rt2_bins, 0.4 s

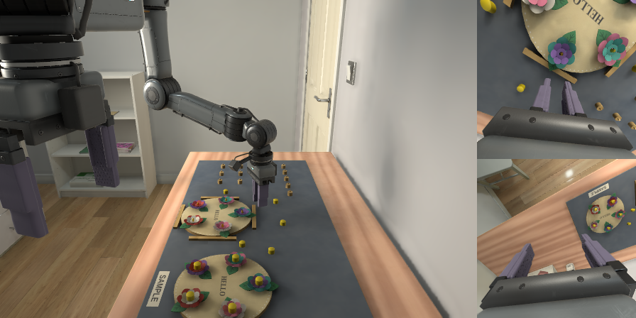R 326 -430 374, 0 0 -100, 0 100 0, 94. L 385 170 60, 0 0 -100, -60 80 0, 25. Base. Camera 580 -662 530, -28 89 -37, 96 29 -1

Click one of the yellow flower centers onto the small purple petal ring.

0 128 128 128 128 128 128 0 161 111 128 130 127 126 187 128 128 128
